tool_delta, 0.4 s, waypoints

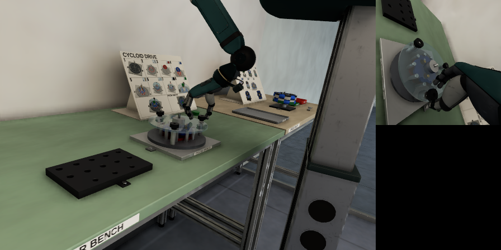R 59 206 858, 2 97 26, -100 0 8, 37, tips 9 17 124, 24 68 125, 7 70 125. Base. Camera 297, 3 27 96, 99 -12 0

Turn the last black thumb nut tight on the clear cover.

R527473492498500492489t510512499i500501500m500500500 B500500500
